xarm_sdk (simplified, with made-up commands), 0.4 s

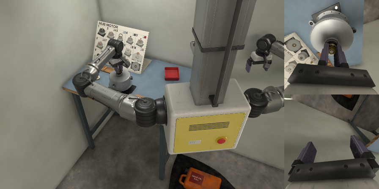R 401 -434 1022, 0 0 -100, 0 100 0, 94. L 565 365 968, 0 0 -100, -47 88 0, 18. Base. Camera -668 272 1922, 72 -3 -69, -8 -100 -4
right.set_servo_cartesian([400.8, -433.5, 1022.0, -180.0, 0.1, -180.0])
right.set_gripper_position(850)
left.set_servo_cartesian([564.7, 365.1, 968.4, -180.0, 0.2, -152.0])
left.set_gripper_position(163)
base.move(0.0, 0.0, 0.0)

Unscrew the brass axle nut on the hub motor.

right.set_servo_cartesian([400.5, -433.7, 1021.8, -179.9, 0.0, -180.0])
left.set_servo_cartesian([563.9, 364.5, 968.3, -179.9, 0.2, -97.1])
left.set_gripper_position(1)
base.move(-0.1, 0.0, 0.0)
